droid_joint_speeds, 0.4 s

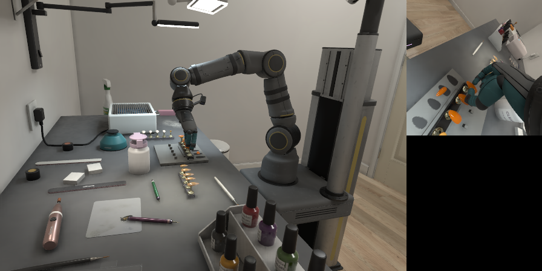R joints 50 11 50 99 24 76 -97, 422 55 793, 0 -9 -100, 0 100 -9, 5, tips 14 26 90, 15 50 92, 6 37 56. Torso joints 269. Base. Camera 611 813 1093, -28 -91 -31, -96 28 4

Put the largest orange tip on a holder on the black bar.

[0.00, 0.00, 0.00, 0.00, 0.00, 0.00, 0.00, 0.93, -0.001, -0.011, 0.003, -0.002, 0.009, 0.003, 0.000, 0.000, 0.000, 0.000, 0.000, 0.000, 0.000]
